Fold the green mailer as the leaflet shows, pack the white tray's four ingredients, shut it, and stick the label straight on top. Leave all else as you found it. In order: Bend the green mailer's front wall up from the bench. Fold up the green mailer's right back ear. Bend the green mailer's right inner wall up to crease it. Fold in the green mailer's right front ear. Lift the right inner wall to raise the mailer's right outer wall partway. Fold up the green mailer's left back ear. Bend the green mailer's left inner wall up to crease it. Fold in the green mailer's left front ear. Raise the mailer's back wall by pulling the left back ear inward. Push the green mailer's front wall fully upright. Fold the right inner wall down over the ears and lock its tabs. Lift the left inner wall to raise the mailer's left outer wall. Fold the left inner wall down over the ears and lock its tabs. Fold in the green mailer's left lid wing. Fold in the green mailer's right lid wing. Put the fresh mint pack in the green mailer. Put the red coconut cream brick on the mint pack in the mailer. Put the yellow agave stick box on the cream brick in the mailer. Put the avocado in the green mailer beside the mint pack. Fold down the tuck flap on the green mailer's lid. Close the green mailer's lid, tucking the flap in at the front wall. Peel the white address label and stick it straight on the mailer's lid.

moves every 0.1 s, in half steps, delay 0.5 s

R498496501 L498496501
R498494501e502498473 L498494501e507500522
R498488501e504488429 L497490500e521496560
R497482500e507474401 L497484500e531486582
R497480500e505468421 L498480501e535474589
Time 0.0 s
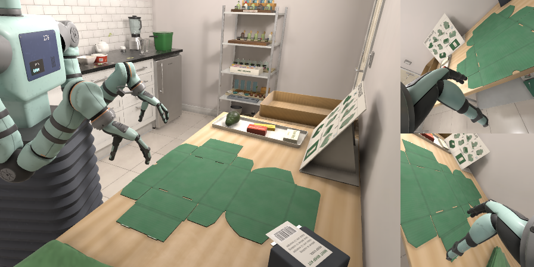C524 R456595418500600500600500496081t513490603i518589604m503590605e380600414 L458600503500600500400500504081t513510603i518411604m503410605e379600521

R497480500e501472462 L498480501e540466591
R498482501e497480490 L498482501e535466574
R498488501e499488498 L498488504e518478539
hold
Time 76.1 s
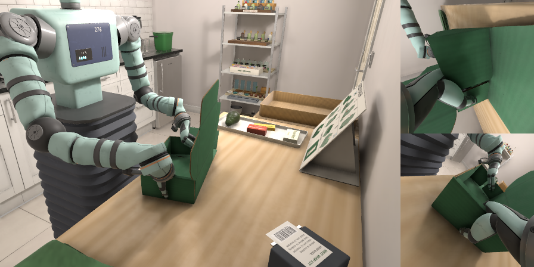C524 R481627423501600502528498596004t512532602i516548603m504549603e407575412 L504617482578558478526501596002t511473605i518459605m504458605e436595572

L496484571495504559500t501504500i500491500m500491500e554474560
L506500584493504566500i500496500e552464574
L515512592491502567500t500499500e543456578
L526528603487500565500e529456574
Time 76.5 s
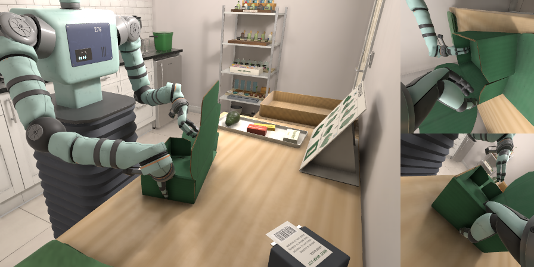C524 R481627423501600501528499596004t512532602i516548604m504549603e407575412 L500602486571567477527505596023t512482605i517446605m503445605e437594574

L535538607485498562500e518464559
L531530587487496548500
L521520557490498530500
L511510527497498515500
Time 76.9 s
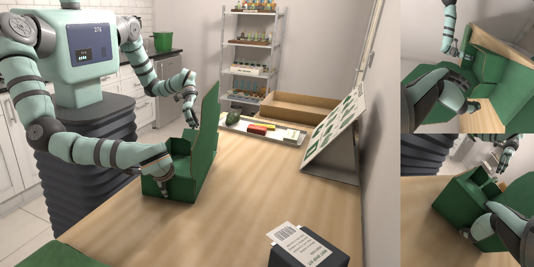C524 R481627423501600501528499596004t512532602i516548604m504549603e407575412 L500603503532590472523521595036t513486604i517437605m503436605e447587589

hold
L499498498500500500500
hold
hold
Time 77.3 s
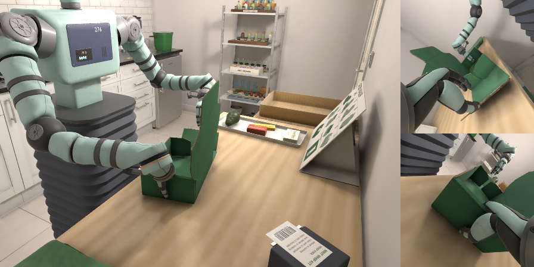C524 R481627423501600501528499596004t512532603i516547604m504549603e407575412 L505610522499593463511537592036t513485604i517437605m503436605e450581598

L493514488t500497500i500502500m500503500
L489530476t500495500i500505500m500505500
L488536471t500495500m500505500
L486534473500498500500t500495500i500505500m500505500
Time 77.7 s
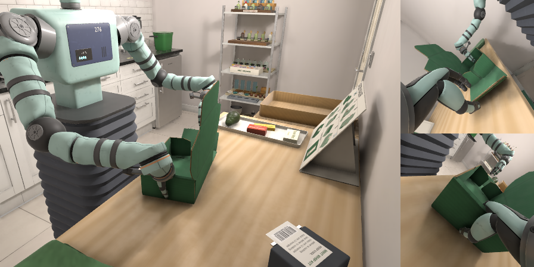C524 R481627423501600501528499596004t512532603i516547604m504549603e407575412 L506610523497593462510538592036t513485604i517437605m503436605e451581598

L491518482t500496500i500505500m500505500
Lt500496500m500505500
L499496498t500496500i500505500m500505500
L499494498t500496500i500505500m500505500
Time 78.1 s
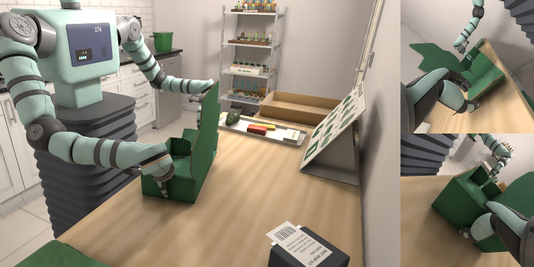C524 R481627423501600501528499596004t512532603i516547604m504549603e407575412 L504616519497593462510538592028t513481604i517441605m503440605e449583594

Lt500496500i500505500m500505500
L499496496t500495500i500505500m500505500
L499496496t500495500i500505500m500505500
L498492494503500500500t500495500i500505500m500505500
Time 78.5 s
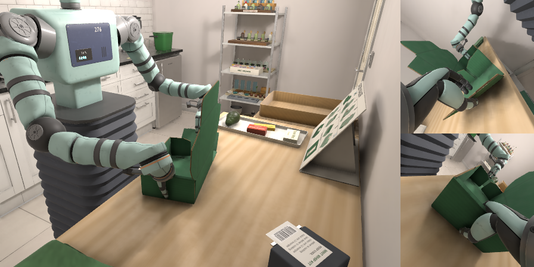C524 R481627423501600501528499596004t512532603i516547604m504549603e407575412 L503618516498593462509538592018t513477605i517446605m503446605e448585593

L496476488509500498500t500495500i500505500m500506500
L493456478516500498500t500498500i500503500m500501500
L490438460524500499500t501489496i500506497m500503498e546478497
L486426443527500499500t503476489i499513493m501507495
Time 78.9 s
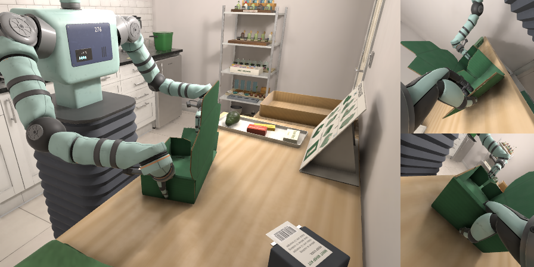C524 R481627423501600501528499596004t512532603i516547604m504549603e407575412 L503618516498593462509538592008t513472605i517452605m503452605e449585592

L484430429529500498500t505467481i499519488m501511493
L483440422529500498500t505470482
L481454416530500497500t505470483i500520489m501513493e584472425
L477466411532500498500i499521488m502514492e576472406
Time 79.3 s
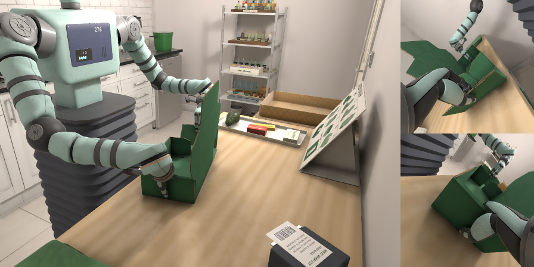C524 R481627423501600501528499596004t512532603i516547604m504549603e407575412 L502610511499597474510526596001t513470605i517457605m503455606e455582593

Rt506529484 L478478409529500498500e562472397
L480488412526500498500
L484498429522500499500
L486502453516500498500
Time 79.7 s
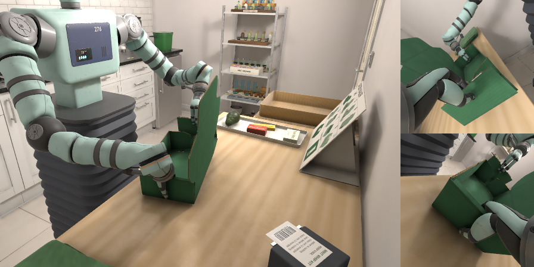C524 R481627423501600501528499596004t512532603i516547603m504548602e407575412 L498598495501600497510502599000t512466603i517457604m503455605e473575582

L493502478507500500500
L498498501498498501500
L506494534487498503500
L512494561477500503500
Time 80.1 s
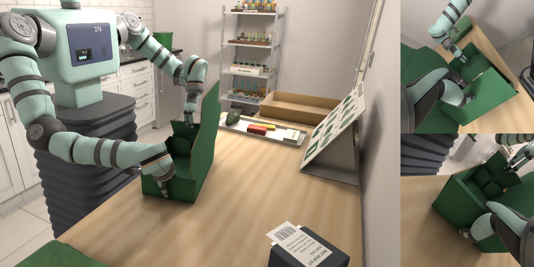C524 R481627423501600501528499596004t512532603i516547603m504548603e407575412 L494595478503598519510481598000t512466603i518457604m502455605e484568560

L517500578474500502500e460530596
L519508587477500503500e452528595
R497506500 L518516582483500501500e452520585
L514522570488500501500e457512566
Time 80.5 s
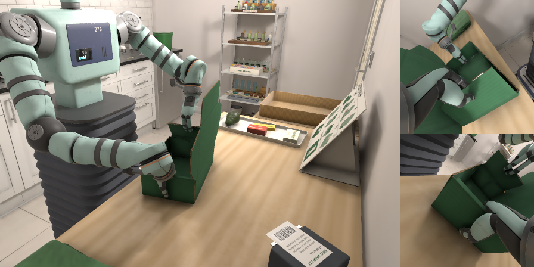C524 R481627423501600501527499596004t512532603i516547603m504549603e406575412 L494595478503598519509481598000t512466603i518457604m502455605e484568561

L509514541
L503504513
hold
hold
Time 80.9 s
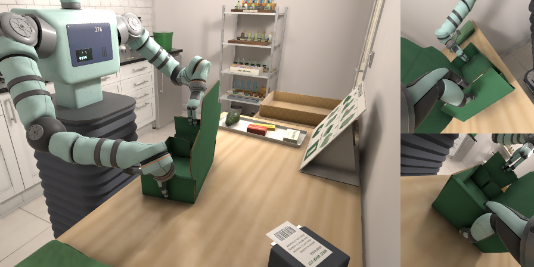C524 R481627423501600501528499596004t512532603i516547603m504549603e406575412 L498597495501600502510498599000t512466603i518458604m502455605e475573581

hold
hold
L500498503t503484493i499510495m502507496
L501498504t499500500i500501500m500501500
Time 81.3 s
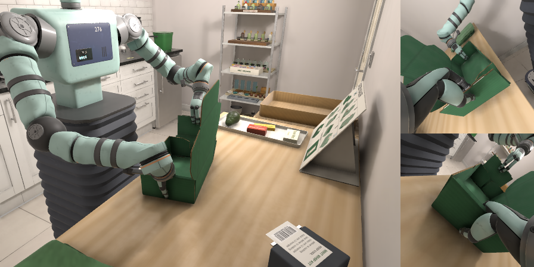C524 R481627423501600501528499596004t512532603i516547603m504549603e407575412 L499599500501600500510500599000t512467603i518459604m502456605e472574585

L499498506t500501500i500499500m500499500
L499494506t500501500i499498500m499498500
L501482504i500497500m499497500
L501470502t500501500i500497500m499497500
L500460503497500500500t500508500i500490501m500490500
